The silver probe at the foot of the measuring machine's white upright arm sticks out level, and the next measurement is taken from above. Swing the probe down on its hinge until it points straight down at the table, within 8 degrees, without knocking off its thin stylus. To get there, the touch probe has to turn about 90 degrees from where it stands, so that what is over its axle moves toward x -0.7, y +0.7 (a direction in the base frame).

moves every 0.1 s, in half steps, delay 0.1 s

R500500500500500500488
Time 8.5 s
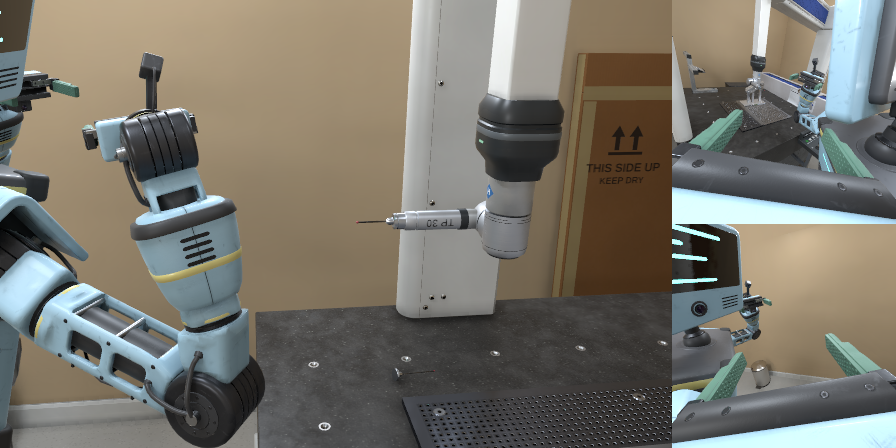C520 R429539464457506590590490543110e465611406 L367540531581508442442503419110e293601591

R510500501498506502500
R526502503494514505476
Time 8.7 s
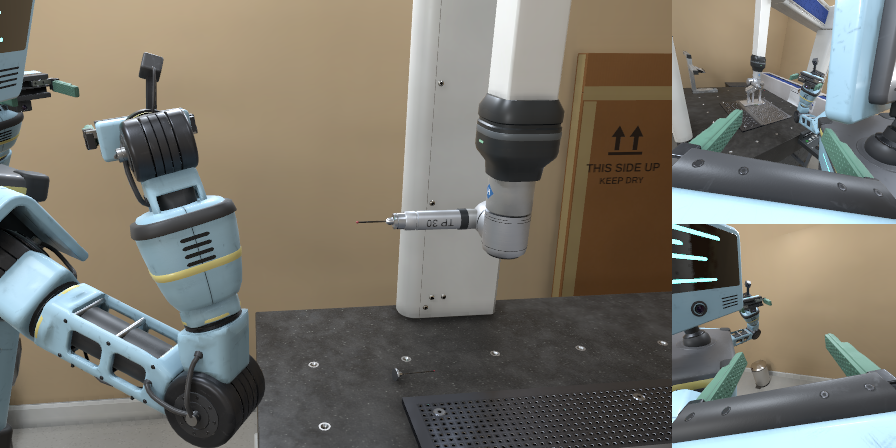C520 R429539464457506590590490543109e465611406 L367540531581508442442503419110e293601591

R553506505489526507500
R577508506483538512488
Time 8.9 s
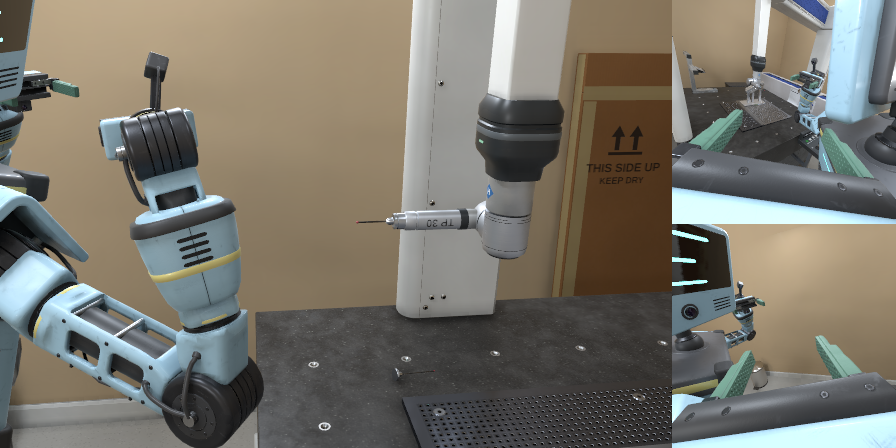C520 R433539465464508593593493537085e465611405 L367540531581508442442503419110e293601591

R589510507479546514500
R593512507479550514488
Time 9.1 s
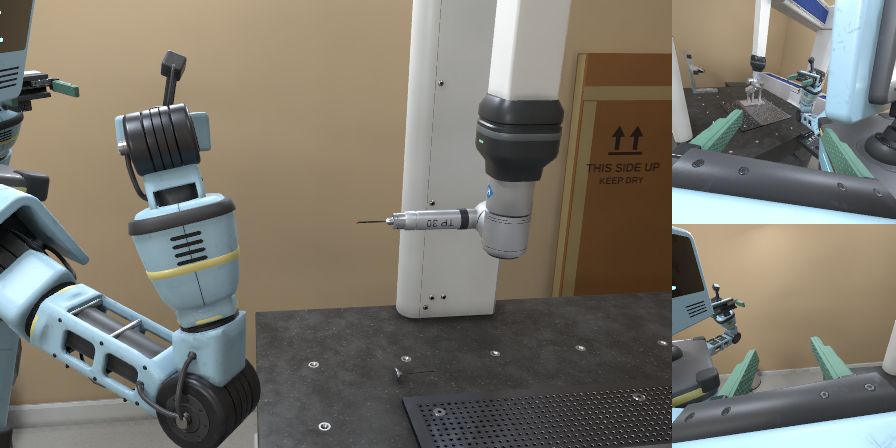C520 R442540465478513597598500522073e464609402 L367540531581508442442503419110e293601591

R593512505479550514500
R595512505479550514488
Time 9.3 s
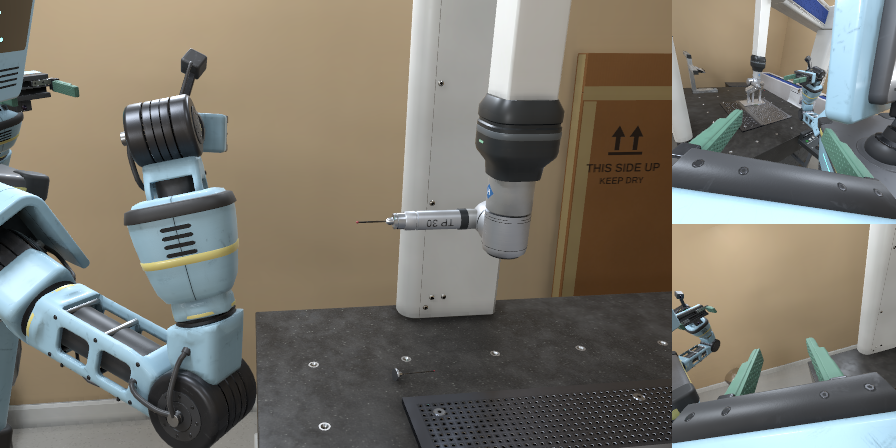C520 R452542466496520598600507503061e464606398 L367540531581508442442503419110e293601591

R593512503479548514500
R595514503477550514488
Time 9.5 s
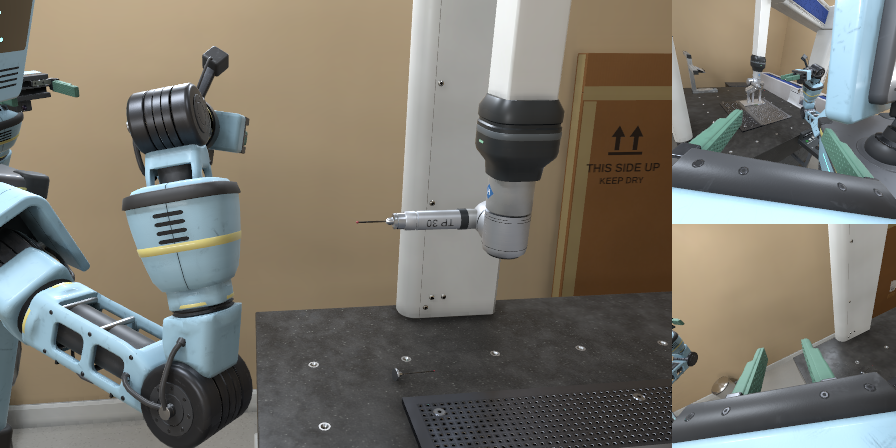C520 R460543466508526596599511489049e463603394 L367540531581508442442503419110e293602591

R593514501479550514500
R592516499479550512488
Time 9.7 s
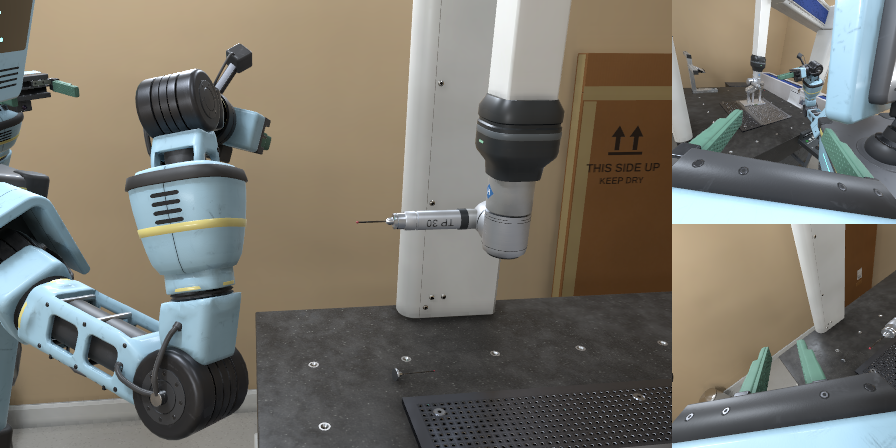C520 R473544467527537589592515465037e462597391 L367540531581508442442503419110e293602591

R590516499479550512500
R590516499479550514488
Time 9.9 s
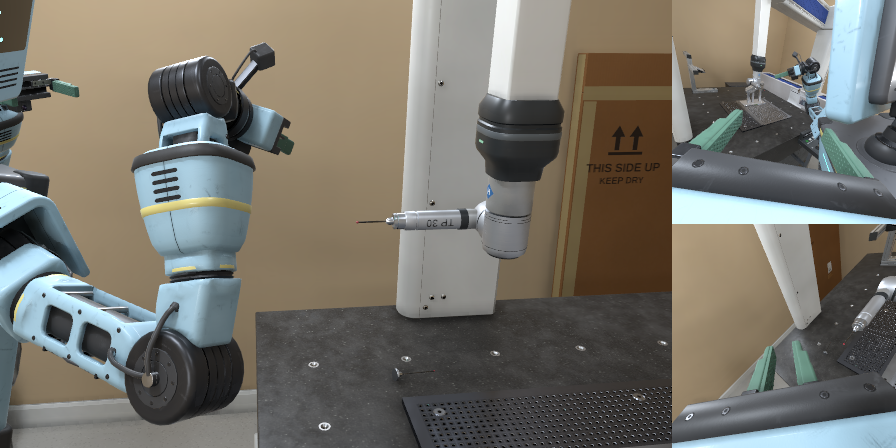C520 R481546467537543582586516452024e462592389 L367540531581508442442503419110e293602591

R588518497479550514500
R588520495479550514488
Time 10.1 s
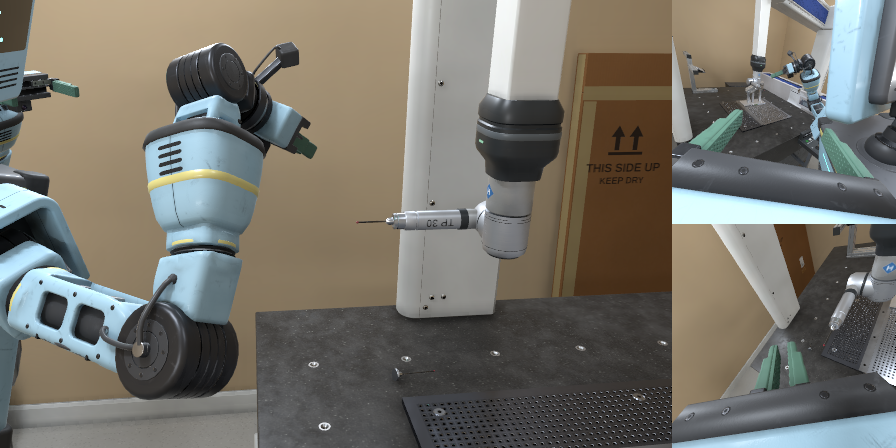C520 R493548466551554567572516432012e461584387 L367540531581508442442503419110e293602591

R586520496479550514500
R584522496479548514500
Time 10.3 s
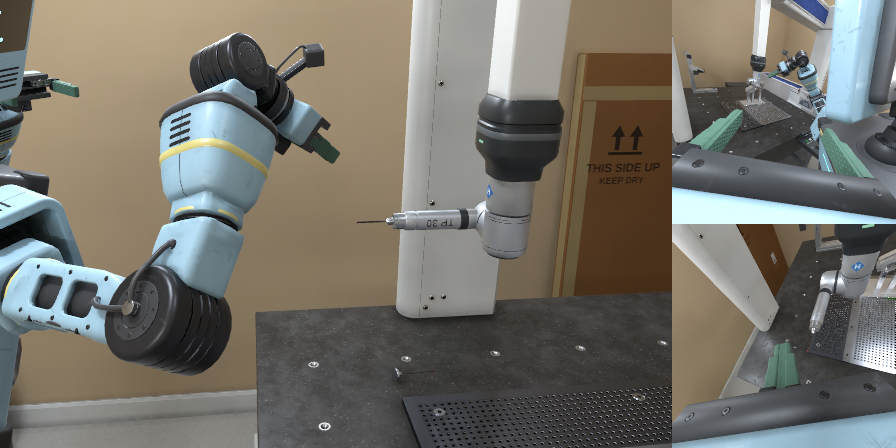C520 R503550466559562551556514419000e459575386 L367540531581508442442503419110e293601591

R582526496479548512500
R580530496477550512500
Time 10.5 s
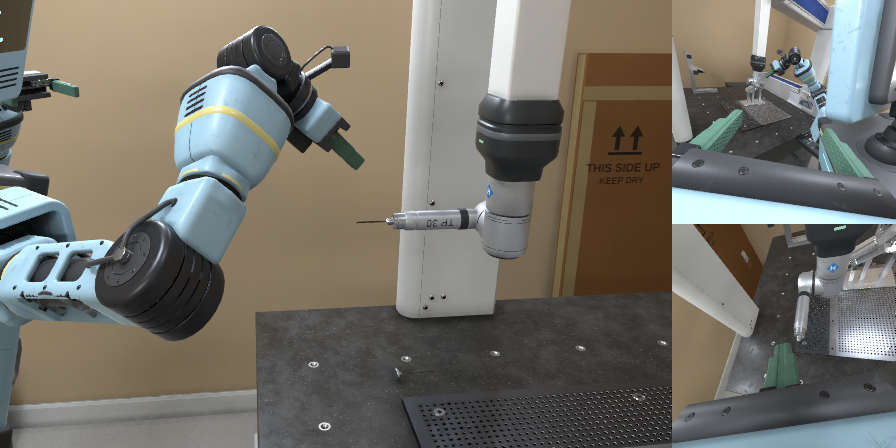C520 R512553465563569535540509409000e458564387 L367540531581508442442503419110e293601591

R562528496483540512500
R538524498489528507500
